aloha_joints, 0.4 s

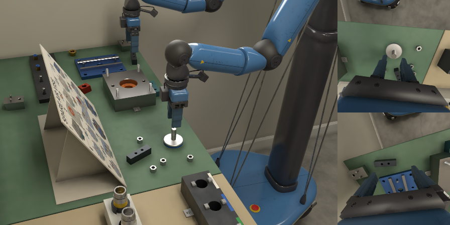R joints 3 22 84 0 -106 -3, 566 -240 952, 0 0 -100, 0 100 0, 94. L joints 10 20 88 0 -108 -11, 544 298 956, 0 0 -100, 2 100 0, 38. Torso joints 779. Base. Camera 868 1286 1711, -24 -78 -58, -96 27 4
[0.178, 0.348, 1.540, 0.004, -1.891, -0.195, 0.40, 0.050, 0.388, 1.466, 0.000, -1.854, -0.050, 1.00, 0.779, 0.000, 0.000, 0.000]

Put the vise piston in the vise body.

[0.183, 0.342, 1.519, 0.000, -1.864, -0.201, 0.40, 0.050, 0.388, 1.467, 0.000, -1.854, -0.050, 1.00, 0.779, 0.000, 0.000, 0.000]
